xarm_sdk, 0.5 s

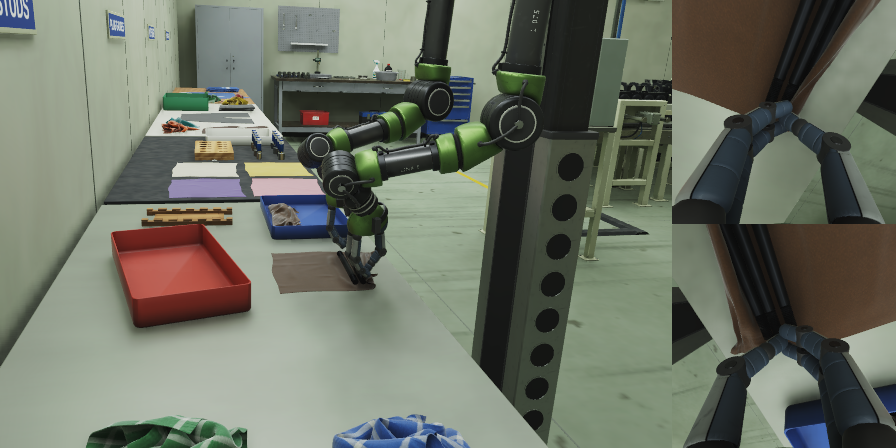R 332 -94 857, -2 10 -99, 96 -27 -5, 0, tips 0 -5 145, 12 4 146, -12 3 146. L 332 101 858, -2 -10 -99, -97 -25 4, 0, tips 0 3 144, 12 0 146, -12 0 146. Base. Camera 668 1257 1316, -22 -93 -29, -98 21 4
right.set_servo_cartesian([332.5, -93.7, 857.4, -177.3, -5.4, 74.3])
right.set_gripper_position(0)
right.move_thumb(0.0, -4.5, 144.9)
right.move_index(11.5, 3.6, 146.3)
right.move_middle(-11.5, 3.4, 146.2)
left.set_servo_cartesian([332.1, 100.5, 858.1, 177.4, -5.2, -75.1])
left.set_gripper_position(0)
left.move_thumb(0.0, 2.9, 144.0)
left.move_index(11.5, 0.3, 146.1)
left.move_middle(-11.5, 0.2, 146.0)
base.move(0.0, 0.0, 0.0)

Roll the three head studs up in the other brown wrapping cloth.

right.set_servo_cartesian([334.4, -93.6, 855.9, -177.1, -5.2, 74.3])
right.set_gripper_position(2)
right.move_thumb(0.0, -2.2, 144.6)
right.move_index(11.5, 2.7, 146.3)
right.move_middle(-11.5, 1.7, 145.7)
left.set_servo_cartesian([334.7, 100.4, 856.5, 177.2, -5.0, -75.1])
left.move_thumb(0.0, -16.7, 132.6)
left.move_index(11.5, 17.3, 136.4)
left.move_middle(-11.5, 16.5, 136.5)
base.move(0.1, 0.0, 0.0)
